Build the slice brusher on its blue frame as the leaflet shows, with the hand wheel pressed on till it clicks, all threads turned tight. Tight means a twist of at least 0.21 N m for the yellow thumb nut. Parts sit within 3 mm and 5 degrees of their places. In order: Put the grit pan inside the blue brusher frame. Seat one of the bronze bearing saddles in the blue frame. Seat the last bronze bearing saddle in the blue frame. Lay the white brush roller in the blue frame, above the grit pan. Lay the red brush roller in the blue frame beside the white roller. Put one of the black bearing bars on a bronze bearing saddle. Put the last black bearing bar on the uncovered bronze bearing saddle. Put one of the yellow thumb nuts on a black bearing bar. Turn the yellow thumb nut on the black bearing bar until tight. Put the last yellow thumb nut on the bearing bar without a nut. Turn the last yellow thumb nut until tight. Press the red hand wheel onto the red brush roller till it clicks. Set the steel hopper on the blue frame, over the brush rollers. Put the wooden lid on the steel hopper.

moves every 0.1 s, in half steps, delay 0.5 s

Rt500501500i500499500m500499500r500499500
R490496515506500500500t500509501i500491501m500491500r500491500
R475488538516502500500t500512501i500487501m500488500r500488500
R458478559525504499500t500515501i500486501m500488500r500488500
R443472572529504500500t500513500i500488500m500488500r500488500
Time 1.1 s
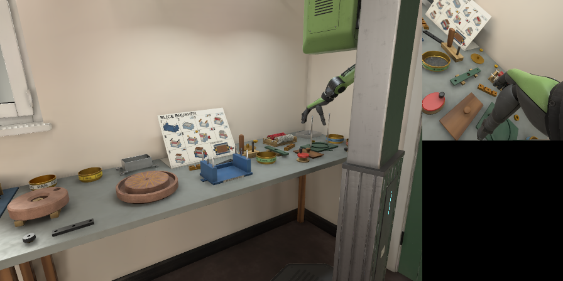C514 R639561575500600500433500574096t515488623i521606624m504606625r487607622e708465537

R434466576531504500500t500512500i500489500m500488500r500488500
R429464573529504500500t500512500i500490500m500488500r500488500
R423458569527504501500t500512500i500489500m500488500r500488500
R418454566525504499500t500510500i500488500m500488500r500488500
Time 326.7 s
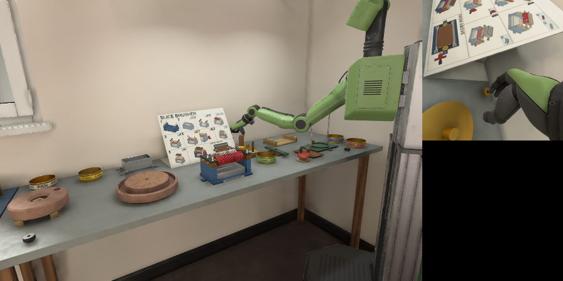C514 R538592629502595530404494526045t515517624i524577626m506577626r490541566e623560575

R468516511
R458522513498498501500
R459524511
R471526506
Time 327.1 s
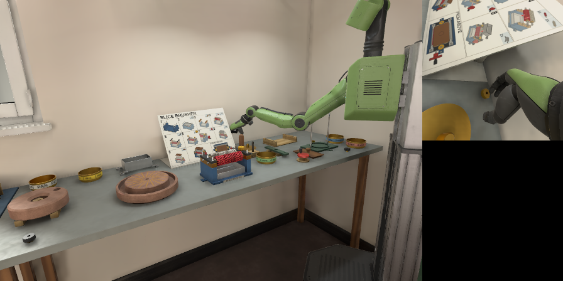C514 R537593630502595531404493526045t515517624i524577626m506577626r490541566e623559575

R480526503
R490524501
R496518499500500500500
R499512498500500500500
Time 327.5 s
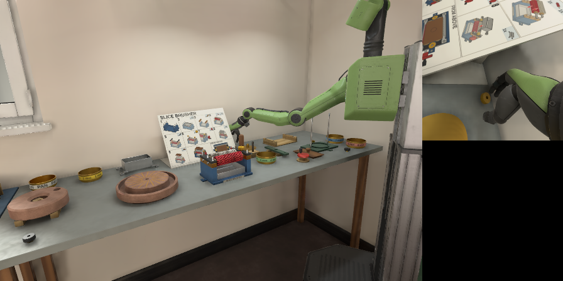C514 R530597632501596529403494525045t515517624i524577626m506577626r490541566e616550577

R499504498
hold
hold
Rt500505500i500495500m500495500
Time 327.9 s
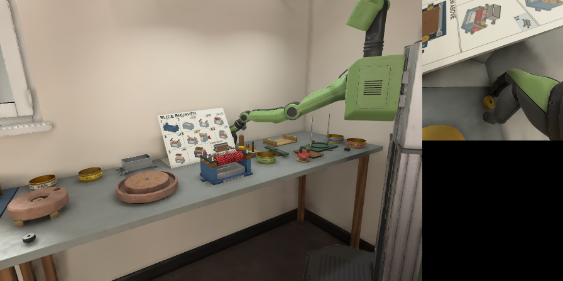C514 R527602633501596529403494525045t515517624i524577626m506577626r490541566e613544579

Rt500506500m500494500
Rt500506500i500494500m500494500
Rt500505500i500494500m500494500
Rt500504500i500494500m500494500
Rt500504500i500494500m500494500
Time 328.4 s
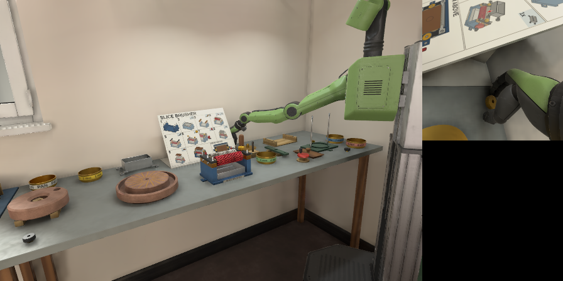C514 R527602633501596529403493525043t515518624i524576626m506576626r490541566e613544578

Rt500505500i500494500m500494500
Rt500500499i500494500m500499499
Rt500502500i500498500m500497499
Rt501511497i499496498m500494497r500500499
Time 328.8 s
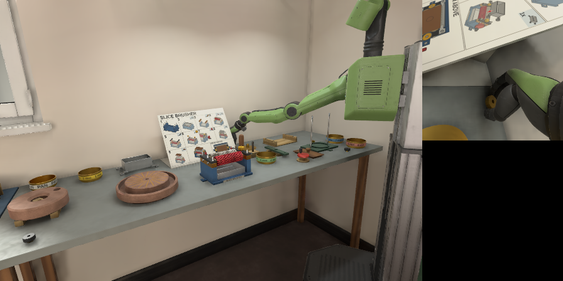C514 R527602633501596529403493525030t515524625i524569626m506568626r490541566e613544578

Rt502520495i498493498m500491497r500500497
Ri499493498
Rr500500497
Ri499492497r500500497
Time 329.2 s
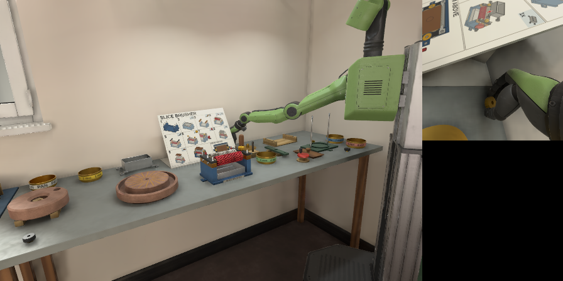C514 R527602633501596529403493525025t515524625i524563626m506565626r490541566e613544578

hold
Rr500500497
hold
R500496500r500501497
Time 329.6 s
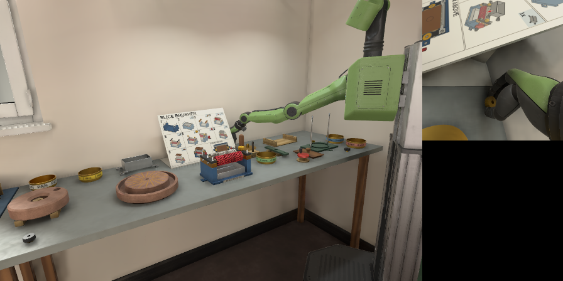C514 R527602633501596529403493525022t515527624i524564626m506564626r490541563e613544578

R502482499
R508468498
R526460495502502499500r500501499
R545458490
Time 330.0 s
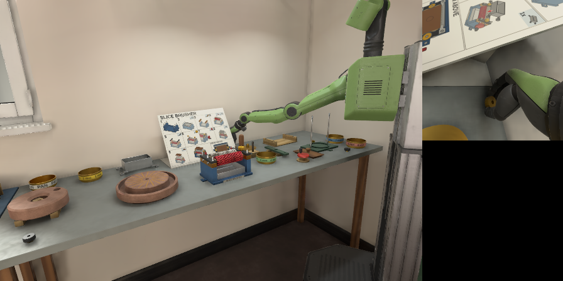C514 R527602633501596529403493525022t515527624i524563625m506564626r490541559e613544578

R560458477502502499500t501518495m500491496r500501499
R568456461t502520494i498491497m499490496
R570458446t502524492i498489496m499488495
R571460439i498489497
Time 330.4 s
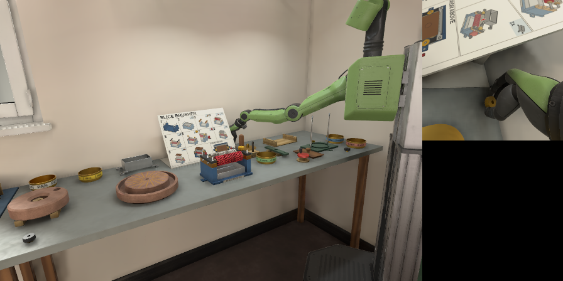C514 R529597632501596530403493525022t515527624i524563625m506564626r490542557e616549577

R563466441498498499500
R553474450t502523493
R534482466
R514492484498500501500
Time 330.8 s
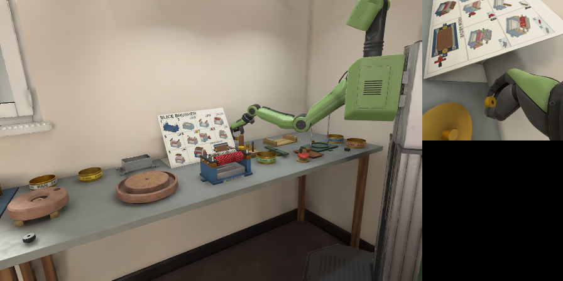C514 R541589626501595531404493526022t515527624i524563625m506564625r490543556e624561574

hold
hold
hold
R500500500
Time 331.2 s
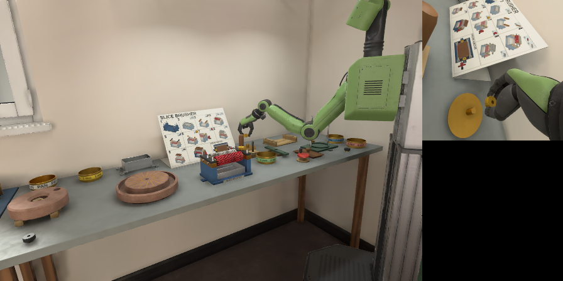C514 R553583615501595530403493525021t515527624i524563625m506564625r490543556e633571568

hold
R500494500
R500486500e500486500
R500474500e500472500
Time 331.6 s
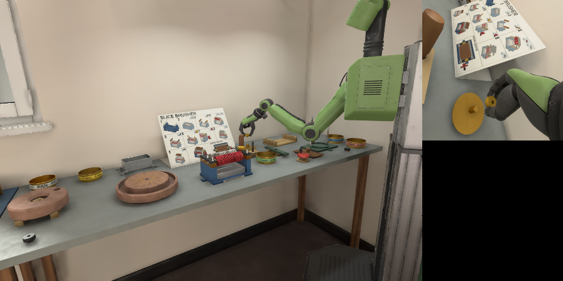C514 R554582614501596529403493525021t515527624i524563626m506564625r490543556e634572567

R500464500e502462499
R500456500e500458500
R500446500e497452503
R500444500e497452503
R500452500e498454501
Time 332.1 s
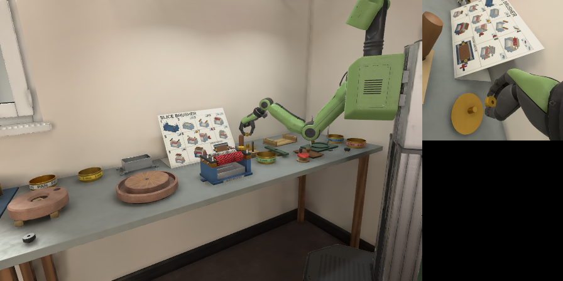C514 R554579614501596529403493525021t515527624i524563626m506564625r490543556e634569567

R500454500e500456500
R500458500e500456500
R500456500e500456500
R502456499e500456500
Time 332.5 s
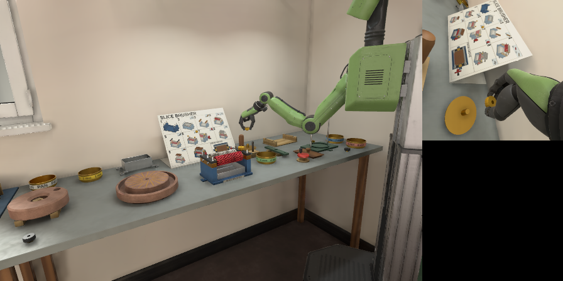C514 R554570614501596529403493525021t515527624i524563626m506564625r490543556e633562567

R500454500e500456500
R500458500e500456500
R500458500e500456500
R500456500e500456500
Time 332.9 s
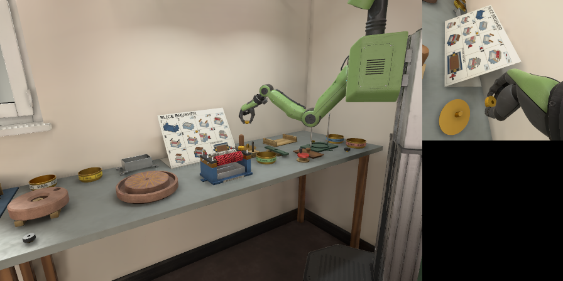C514 R554561614501596529403493525021t515527624i524563626m506564625r490543556e633553567

R500456500e500456500
R500454500e500456500
R500456500e500456500
R500458500e500456500
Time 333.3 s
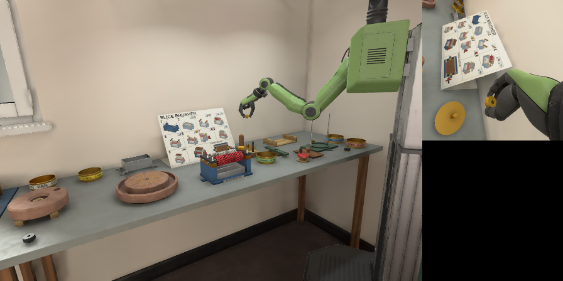C514 R554551614501596529403493525021t515527624i524563626m506564625r490543556e633541567

R500456500e500456500
R500456500i498488496m500489496e500456500
R500456500e500456500
R500458500e502456499
